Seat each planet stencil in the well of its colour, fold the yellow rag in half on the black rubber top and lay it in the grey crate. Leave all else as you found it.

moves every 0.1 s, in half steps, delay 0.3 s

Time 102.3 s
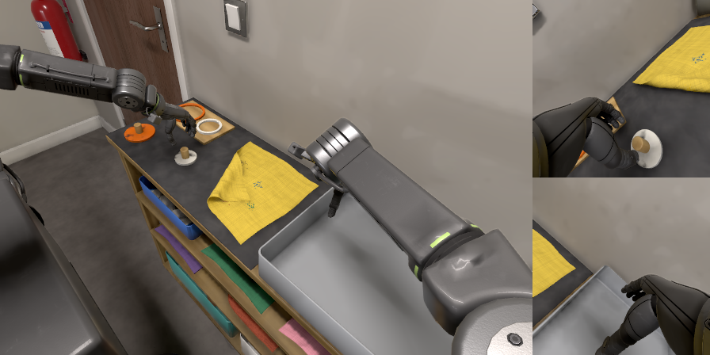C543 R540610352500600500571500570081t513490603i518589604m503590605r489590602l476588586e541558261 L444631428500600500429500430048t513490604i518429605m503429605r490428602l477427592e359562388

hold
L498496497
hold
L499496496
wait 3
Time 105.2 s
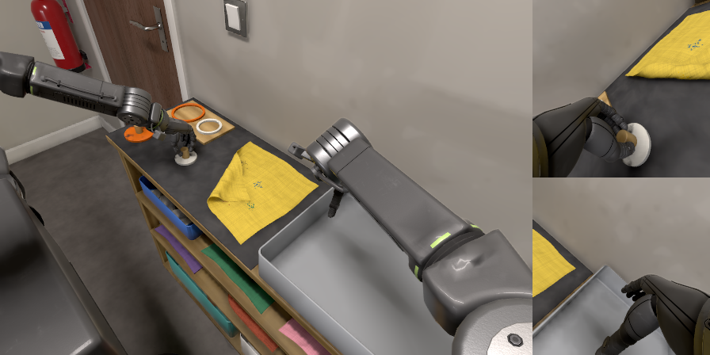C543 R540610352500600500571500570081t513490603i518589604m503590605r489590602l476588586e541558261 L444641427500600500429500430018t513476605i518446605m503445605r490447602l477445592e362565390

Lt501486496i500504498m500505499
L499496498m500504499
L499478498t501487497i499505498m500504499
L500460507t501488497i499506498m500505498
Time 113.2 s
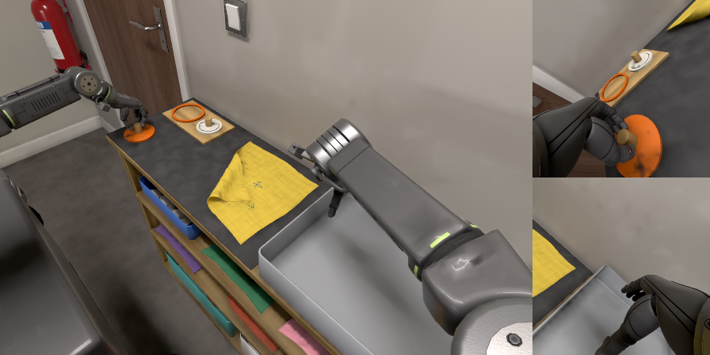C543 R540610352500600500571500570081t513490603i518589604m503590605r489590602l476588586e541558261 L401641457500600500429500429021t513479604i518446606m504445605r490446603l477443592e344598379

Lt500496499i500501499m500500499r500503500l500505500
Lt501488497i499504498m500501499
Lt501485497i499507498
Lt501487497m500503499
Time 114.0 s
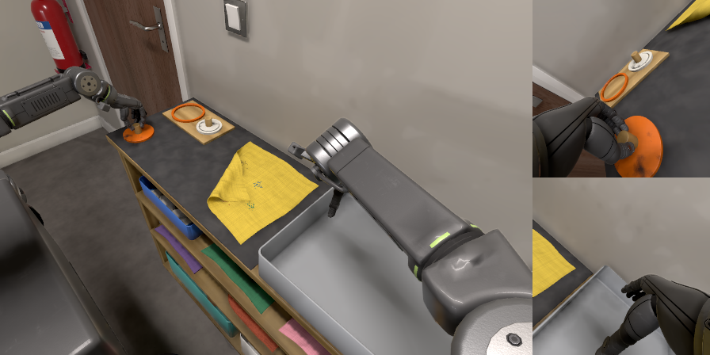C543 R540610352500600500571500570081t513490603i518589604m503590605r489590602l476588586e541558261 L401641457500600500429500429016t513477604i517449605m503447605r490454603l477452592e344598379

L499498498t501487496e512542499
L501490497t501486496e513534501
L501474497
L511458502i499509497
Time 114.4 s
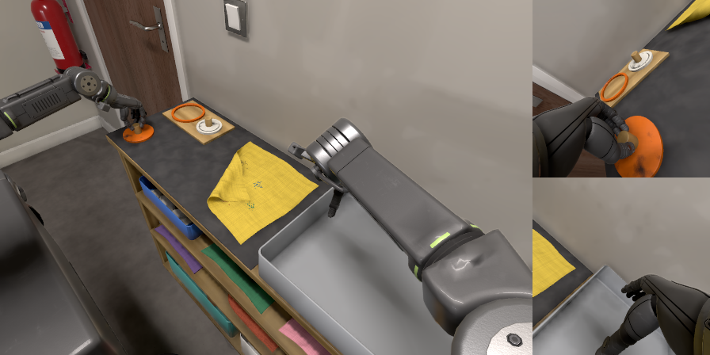C543 R540610352500600500571500570081t513490603i518589604m503590605r489590602l476588586e541558262 L401641457500600500429500429016t513477604i518449605m503448605r490455602l477453592e345603379

L523452513t501485496e515460526
L537452523i499510497e522438536
L539458532t501483495m500506498e531448539
L541474540500498500500i500511496e555500542
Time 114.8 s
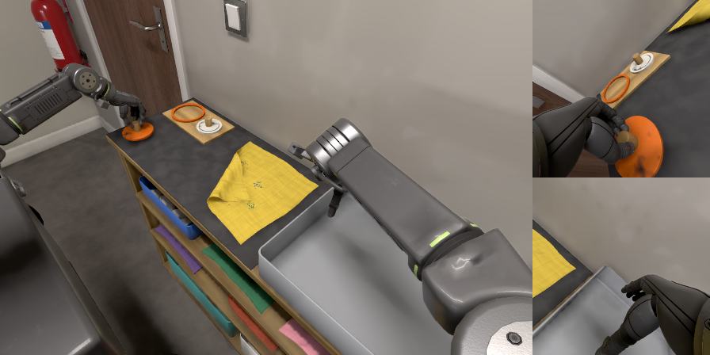C543 R540610352500600500571500570081t513490603i518589604m503590605r489590602l476588586e541558261 L402637458501600500429500430015t513477604i518449605m503448605r490455602l477453592e347602380

L550486546m501506497
L566496552
L584498559
L594500567
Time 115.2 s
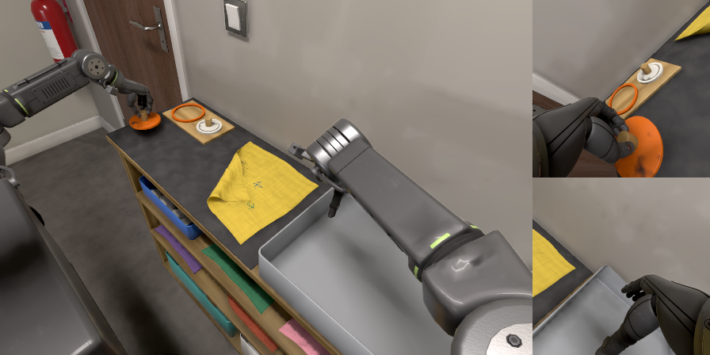C543 R540610352500600500571500570081t513490603i518589604m503590605r489590602l476588586e541558261 L409632464500600499429500429015t513476604i518449605m503448606r490455602l477453592e355600387

L599498571503500501500
L593498565
L574498551
L551498533
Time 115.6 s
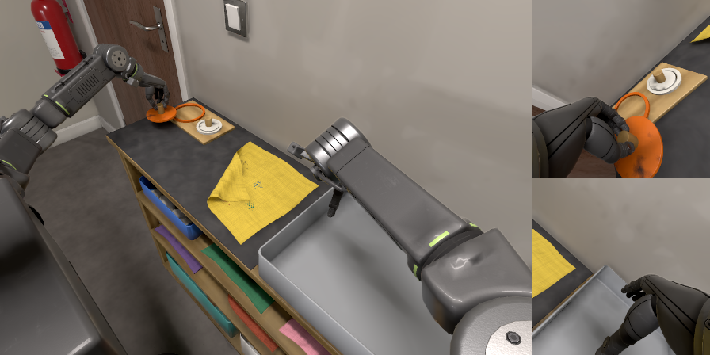C543 R540610352500600500571500570081t513490603i518589604m503590605r489590602l476588586e541558261 L423632475501600499429499429015t513477604i518450605m504448605r490455602l477453592e377605396

L526498516
L511498505
hold
hold
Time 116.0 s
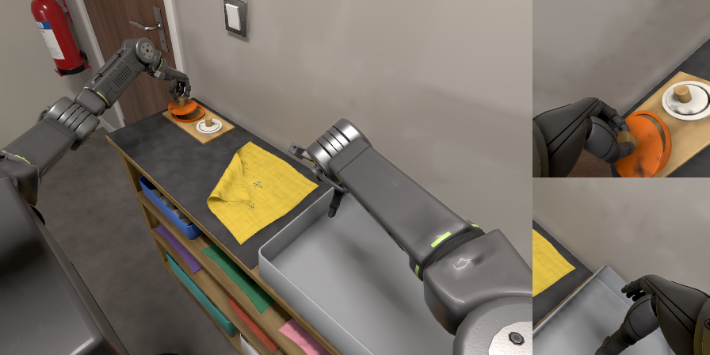C543 R540610352500600500571500570081t513490603i518589604m503590605r489590602l476588586e541558261 L435632484500600499429500430015t513477604i518450605m504448605r490455602l477453592e394600400

hold
hold
hold
L501498494
hold
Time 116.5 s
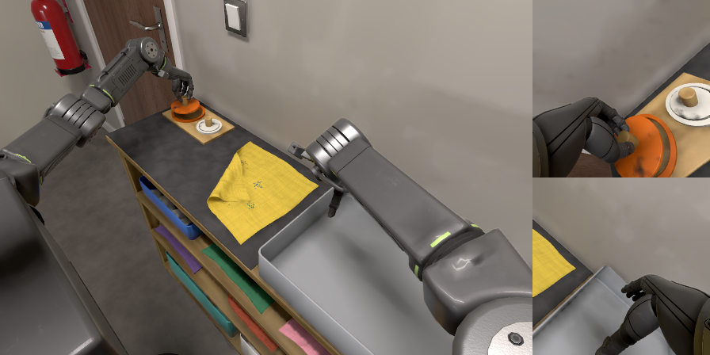C543 R540610352500600500571500570081t513490603i518589604m503590605r489590602l476588586e541558261 L436632484500600500429500429015t513477604i518450605m504448605r490455602l477453592e395599400

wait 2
L504508495512500499500
L510518493521500498500
L509522492522500497500
L506518491515500497500
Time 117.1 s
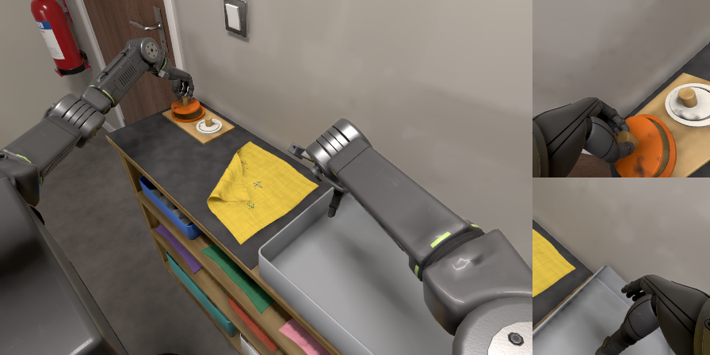C543 R540610352500600500571500570081t513490603i518589604m503590605r489590602l476588586e541558261 L436632484500600500429500429015t513477604i518450605m504448605r490455602l477453592e394600400

L503510491509500499500t503483495
L500506490
L498502489500500500500
L499502491494500499500
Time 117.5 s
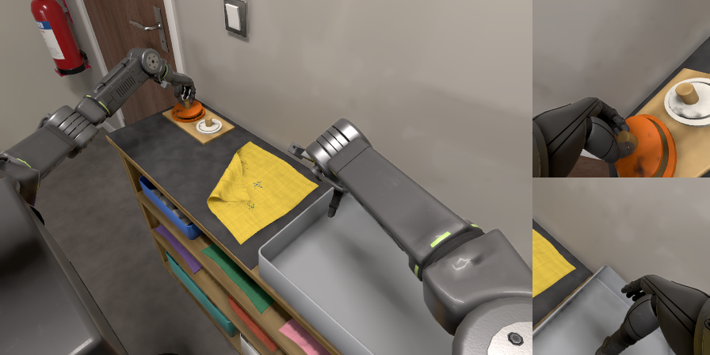C543 R540610352500600500571500570081t513490603i518589604m503590605r489590602l476588586e541558261 L437636484501599511429509430015t513477604i518450605m504448605r490455602l477453592e388607397

L499504498488500501500
L501506502482500502500
L501506504482500502500
L501504502487500502500
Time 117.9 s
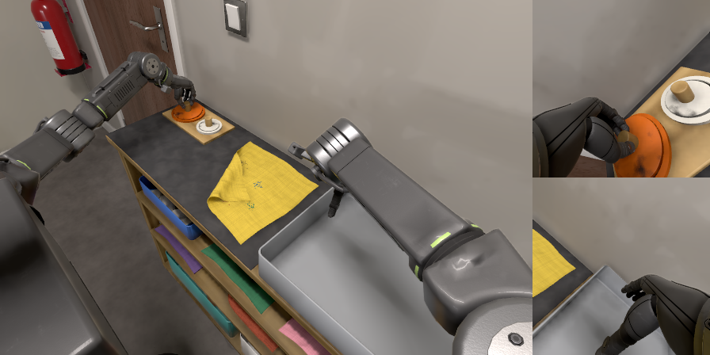C543 R540610352500600500571500570081t513490603i518589604m503590605r489590602l476588586e541558261 L437637483501599510429508430015t514477604i519450605m504448605r490455602l477453592e388607397

L499502498491500501500
hold
hold
hold
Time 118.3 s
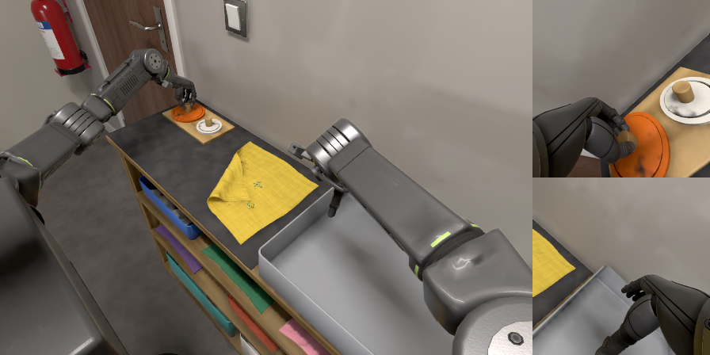C543 R540610352500600500571500570081t513490603i518589604m503590605r489590602l476588586e541558261 L438639484500600501429501429015t514476604i519450605m504448605r490455602l477453592e394603399

hold
Lt500492498i499506498m500503499
L499494496t500499500i500501500m500501500
L499492496t500501500i500499500m500499500r500499500l500499500
L499488496t500502500i500499500m500498500r500498500l500498500
L501472494t500502500i500498500m500498500r500497500l500497500
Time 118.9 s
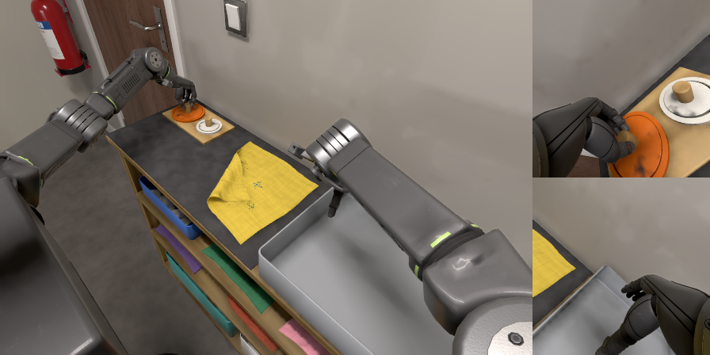C543 R540610352500600500571500570081t513490603i518589604m503590605r489590602l476588586e541558261 L437639484500600499429500429016t513477604i518449606m504447605r490455602l477453592e395602399

L502456489502502499500t500502500i500497500m500497500r500496500l500496500
L515444465502510499500t500507500i500490500m500492500r500488500l500491500
L530442434500520500500t500512500i500485500m500487500r500484500l499484501e456508496
L544462405501530502500t500516500i499482500m500486500r500481500l499478500e437510492
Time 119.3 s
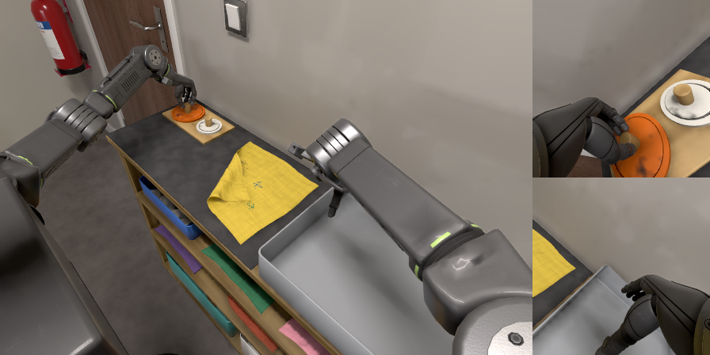C543 R540610352500600500571500570081t513490603i518589604m503590605r489590602l476588586e541558261 L438635483500600500429500430021t513479605i519446606m504445606r490452602l477450592e394602399

L553484386500536500500t500517500i499482500m500484500r500479500l500480499e424502488
L558504376497540499500t500515500i499482499m500482499r500484500l501484496e433500487
L559512373497540499500t500516498i500487499m500481499r500479499l502489496e449502489
L559512373497540499500i500492499l501492496
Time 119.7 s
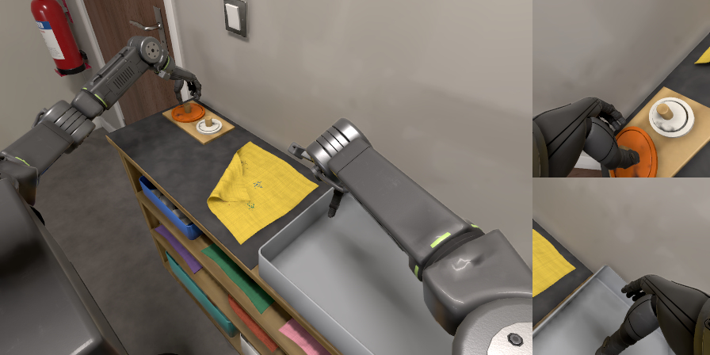C543 R540610352500600500571500570081t513490603i518589604m503590605r489590602l476588586e541558261 L444628471500600502420501441054t513495605i518427606m504429606r490431603l476427592e384603398

L560510375497540499500i500494499
L558510376497542499500m500498500r500497500l499494497
L558508376497542499500
L558508376497542499500l499495497
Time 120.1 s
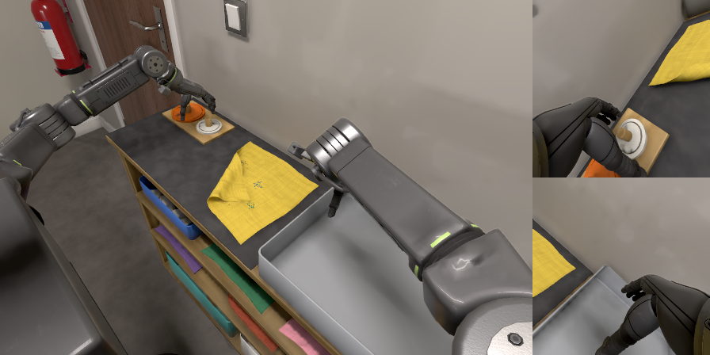C543 R540610352500600500571500570081t513490603i518589604m503590605r489590602l476588586e541558261 L454629450500600501408500461081t513510603i518413605m504411605r489411602l478418589e376604396

L558508376497540499500e508504502
L558510376497540499500e518502505
L558510376497540499500e525506505
L560508375497540499500e538512506
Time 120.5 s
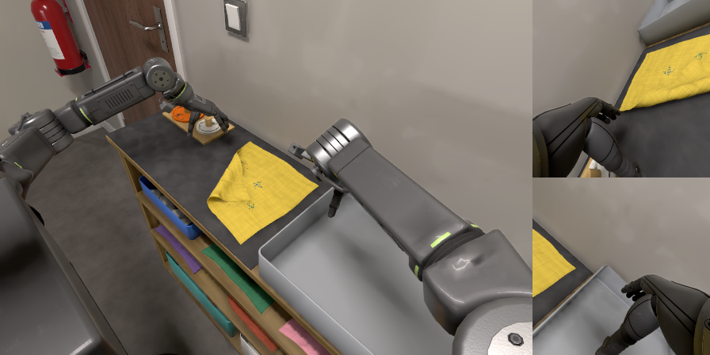C543 R540610352500600500571500570081t513490603i518589604m503590605r489590602l476588586e541558261 L464631429500600501401500484081t513511603i518411604m504410605r489410602l477414587e376606395

L559508377499540498500e542506508
L558508379500540500500e549506508
L555508382500538500500
L546506401499532498500
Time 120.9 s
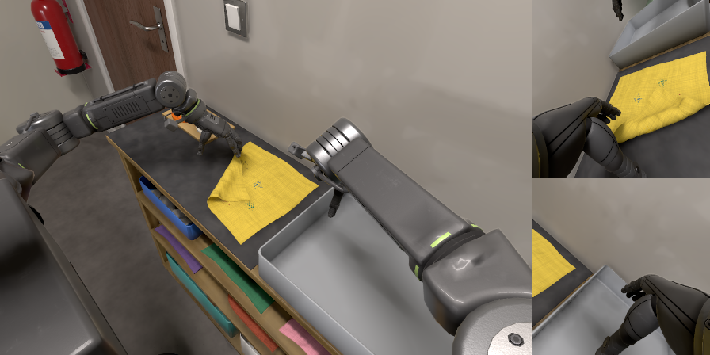C543 R540610352500600500571500570081t513490603i518589604m503590605r489590602l476588586e541558261 L474633408500600500400500507081t513511603i518411604m504410605r489410602l477414587e380607396

L534504426499524498500e541506504
L520502458e524500503
L508500480e514496503
hold
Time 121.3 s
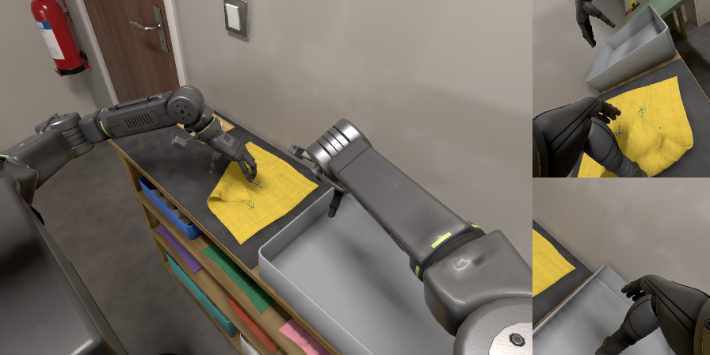C543 R540610352500600500571500570081t513490603i518589604m503590605r489590602l476588586e541558261 L482634390500600501404500527081t513511603i518411604m504410605r489410602l477414587e388608397

hold
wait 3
L498500501
hold
hold
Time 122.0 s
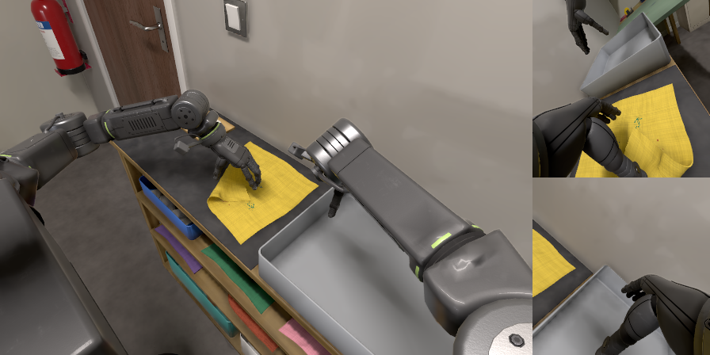C543 R540610352500600500571500570081t513490603i518589604m503590605r489590602l476588586e541558261 L483634388500600500404500529081t513511603i518411604m504410605r489410602l477414587e389608397

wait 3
Lm500502500
Li499500500m500517499r500509501l500501501
Li497500500m500538488r500536495l501519506
Li496500500m501547469r502554472l504545497
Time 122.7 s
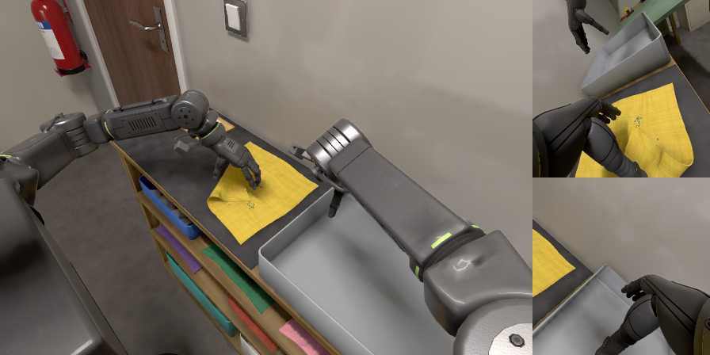C543 R540610352500600500571500570081t513490603i518589604m503590605r489590602l476588586e541558261 L483634389500600500404500529081t513511603i518411604m504410605r489410602l477413586e389608397

Li496500500m502536463r502544456l506552474
Lm501516473r502521460l504534459
Ll501510469
Lm500501494l500499487
